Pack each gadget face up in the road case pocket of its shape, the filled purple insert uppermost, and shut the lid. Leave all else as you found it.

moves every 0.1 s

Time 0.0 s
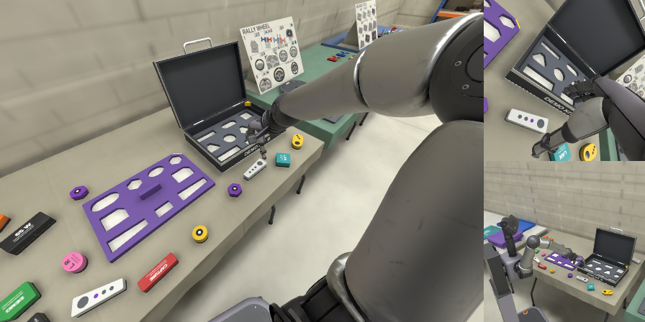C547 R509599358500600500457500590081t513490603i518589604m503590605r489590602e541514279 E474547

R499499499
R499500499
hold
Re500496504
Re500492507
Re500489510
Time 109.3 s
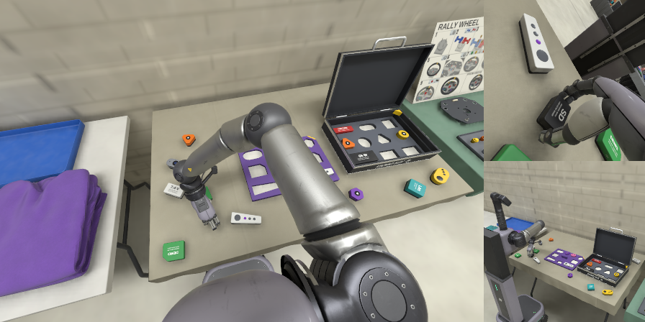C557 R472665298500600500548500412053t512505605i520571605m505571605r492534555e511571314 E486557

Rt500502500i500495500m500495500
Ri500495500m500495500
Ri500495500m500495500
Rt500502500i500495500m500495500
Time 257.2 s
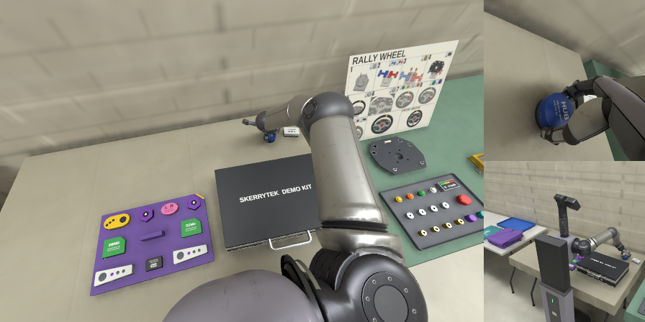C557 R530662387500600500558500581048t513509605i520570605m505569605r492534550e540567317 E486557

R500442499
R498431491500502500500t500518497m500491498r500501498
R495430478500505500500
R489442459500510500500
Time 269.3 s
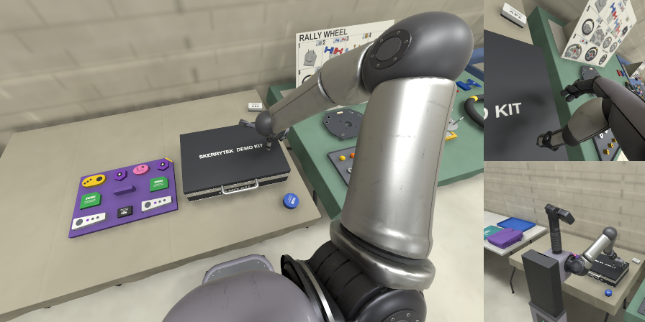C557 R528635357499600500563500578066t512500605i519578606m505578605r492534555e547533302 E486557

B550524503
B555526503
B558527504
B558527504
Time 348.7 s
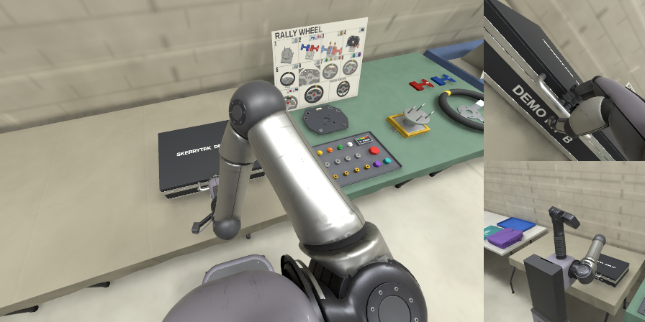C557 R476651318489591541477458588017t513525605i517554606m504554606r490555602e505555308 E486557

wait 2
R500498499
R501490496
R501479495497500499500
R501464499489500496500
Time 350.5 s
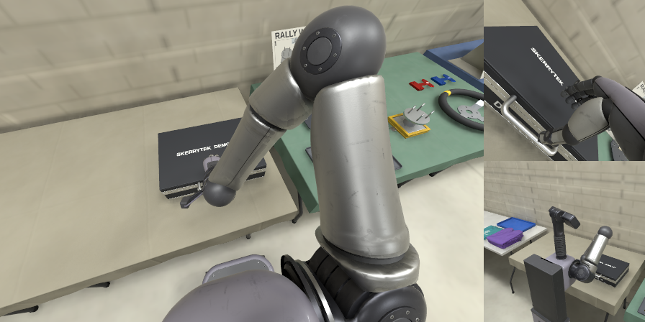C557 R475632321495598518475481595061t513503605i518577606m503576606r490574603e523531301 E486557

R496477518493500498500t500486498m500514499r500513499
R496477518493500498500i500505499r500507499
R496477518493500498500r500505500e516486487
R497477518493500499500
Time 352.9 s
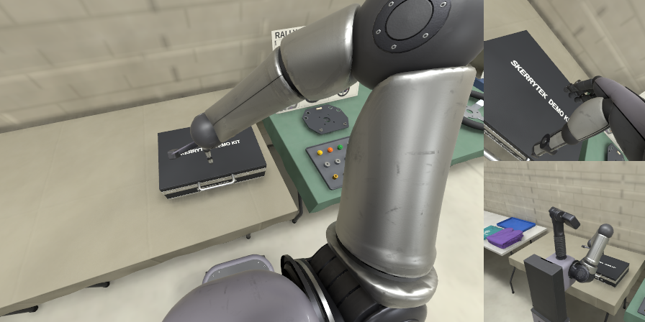C557 R473615335499600500475500597081t513490603i518589604m503590605r490590602e532521293 E486557

hold
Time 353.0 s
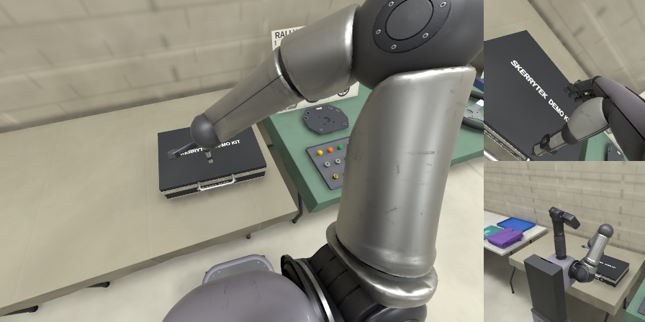C557 R473615335499600500475500597081t513490603i518589604m503590605r490590602e532521293 E486557

hold
hold
hold
hold
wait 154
done
